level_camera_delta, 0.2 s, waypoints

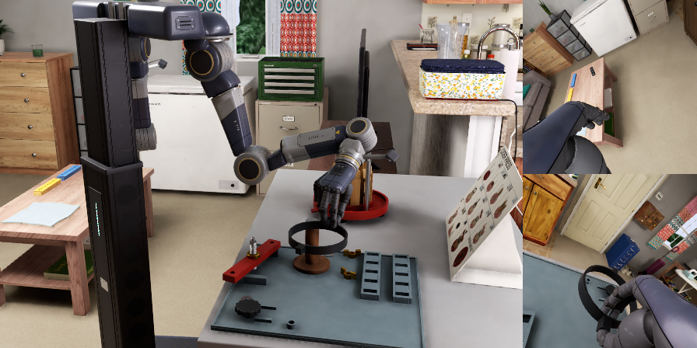R 168 547 1276, -13 97 -18, -58 -22 -78, 17, tips 15 30 124, 24 62 126, 6 63 125, -10 43 56, -22 42 51. L -443 460 2133, 6 100 -7, 20 -8 -98, 96, tips 15 12 123, 21 -106 124, 4 -106 125, -13 -107 122, -28 -104 102. Base. Camera 715, 0 32 95, 100 1 0

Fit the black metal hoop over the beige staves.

R502476520499482501485t505530488i496483493m499485493r500500500l500500500 L500500500500500500500 B500500500
